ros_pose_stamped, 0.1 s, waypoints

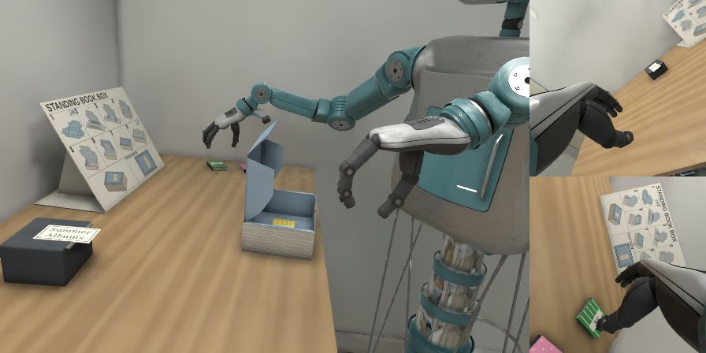R 375 -698 104, 0 -36 -93, 100 -8 3, 78, tips 15 0 125, 22 93 126, 5 93 125. L 546 161 256, 29 -12 -95, -88 34 -31, 42, tips 15 -18 124, 21 -76 125, 4 -75 126. Base. Camera 912 503 439, -49 -81 -32, -87 49 8
right_pose: {position: {x: 0.3747, y: -0.6985, z: 0.1037}, orientation: {x: 0.723, y: 0.667, z: -0.124, w: 0.132}}
right_gripper: {position: 0.0776}
right_thumb: {thumb_x: 0.0153, thumb_y: 0.0003, thumb_z: 0.1245}
right_index: {index_x: 0.0216, index_y: 0.0929, index_z: 0.1256}
right_middle: {middle_x: 0.0045, middle_y: 0.0929, middle_z: 0.1252}
left_pose: {position: {x: 0.5464, y: 0.1612, z: 0.2556}, orientation: {x: -0.557, y: 0.815, z: -0.132, w: 0.089}}
left_gripper: {position: 0.0420}
left_thumb: {thumb_x: 0.0152, thumb_y: -0.0182, thumb_z: 0.1241}
left_index: {index_x: 0.0210, index_y: -0.0755, index_z: 0.1254}
left_middle: {middle_x: 0.0038, middle_y: -0.0750, middle_z: 0.1256}
base: {forward: 0.0000, left: 0.0000, turn_left: 0.000}

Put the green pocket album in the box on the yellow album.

right_pose: {position: {x: 0.3676, y: -0.7345, z: 0.0840}, orientation: {x: 0.732, y: 0.650, z: -0.151, w: 0.138}}
right_thumb: {thumb_x: 0.0154, thumb_y: -0.0004, thumb_z: 0.1245}
right_index: {index_x: 0.0215, index_y: 0.0928, index_z: 0.1256}
right_middle: {middle_x: 0.0046, middle_y: 0.0931, middle_z: 0.1252}
left_pose: {position: {x: 0.5461, y: 0.1614, z: 0.2548}, orientation: {x: -0.559, y: 0.813, z: -0.134, w: 0.095}}
left_gripper: {position: 0.0421}
left_thumb: {thumb_x: 0.0152, thumb_y: -0.0176, thumb_z: 0.1243}
left_index: {index_x: 0.0211, index_y: -0.0762, index_z: 0.1254}
left_middle: {middle_x: 0.0039, middle_y: -0.0752, middle_z: 0.1256}
base: {forward: -0.0006, left: 0.0003, turn_left: 0.000}
